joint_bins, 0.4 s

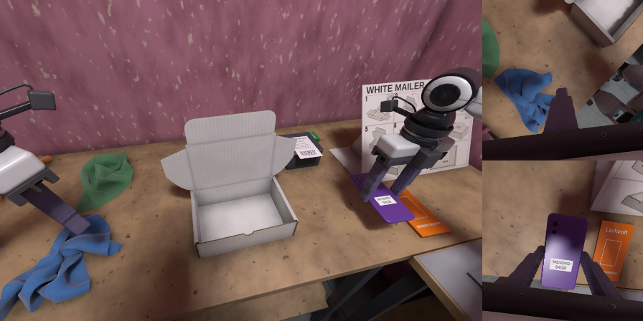R joints 99 70 -96 101 93 -92 28, 442 -386 89, 0 0 -100, 7 -100 0, 74. L joints 90 65 -70 120 104 -100 25, 378 252 161, 2 -14 -99, -53 -84 10, 0. Torso joints 294. Base. Head -6 40. Camera 154 -9 473, 76 -8 -65, -11 -99 0

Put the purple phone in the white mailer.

133 110 139 135 137 116 193 135 128 128 128 128 128 128 128 1 129 128 128 128 128 128
